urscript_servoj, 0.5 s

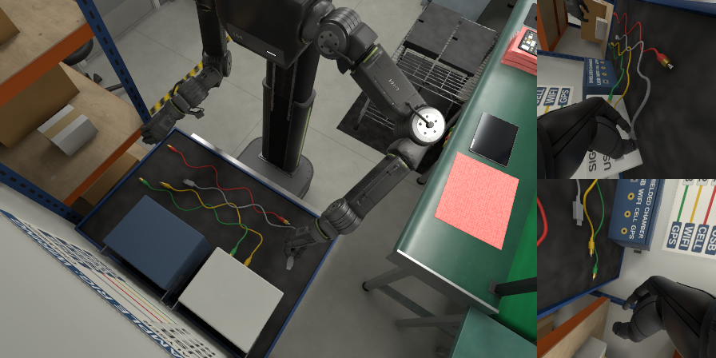R joints -1 -1 -27 124 -45 -76 -27, 472 -158 134, 35 -74 -57, 91 42 0, 13, tips 13 22 105, 13 57 106, 5 37 63, -8 34 56, -18 33 50. L joints 10 71 -28 95 96 -30 -89, 511 399 65, 56 21 -80, -32 95 3, 4, tips 12 -27 105, 13 -50 106, 5 -38 52, -8 -36 47, -18 -35 43. Torso joints 916. Base. Camera 718 435 958, -37 -23 -90, -57 82 3
servoj([-0.0099, -0.0142, -0.4738, 2.1619, -0.7815, -1.3345, -0.4682]) # right
rq_move(215) # right
set_thumb([0.013, 0.022, 0.105]) # right
set_index([0.013, 0.057, 0.106]) # right
set_middle([0.005, 0.037, 0.063]) # right
set_ring([-0.008, 0.034, 0.056]) # right
set_little([-0.018, 0.033, 0.050]) # right
servoj([0.1702, 1.2326, -0.4970, 1.6520, 1.6779, -0.5267, -1.5511]) # left
rq_move(241) # left
set_thumb([0.012, -0.027, 0.105]) # left
set_index([0.013, -0.050, 0.106]) # left
set_middle([0.005, -0.038, 0.052]) # left
set_ring([-0.008, -0.036, 0.047]) # left
set_little([-0.018, -0.035, 0.043]) # left
set_torso([0.916])
set_base([0.000, 0.000, 0.0000])

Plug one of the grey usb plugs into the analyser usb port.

servoj([-0.0099, -0.0141, -0.4737, 2.1623, -0.7814, -1.3355, -0.4691]) # right
set_index([0.012, 0.057, 0.105]) # right
set_middle([0.006, 0.037, 0.063]) # right
set_little([-0.018, 0.032, 0.050]) # right
servoj([0.2423, 1.0374, -0.3534, 1.3516, 1.9962, -0.8522, -2.2817]) # left
rq_move(255) # left
set_thumb([0.012, -0.042, 0.101]) # left
set_index([0.015, -0.035, 0.101]) # left
set_ring([-0.008, -0.037, 0.046]) # left
set_little([-0.018, -0.036, 0.043]) # left
set_base([0.000, 0.000, -0.0005])
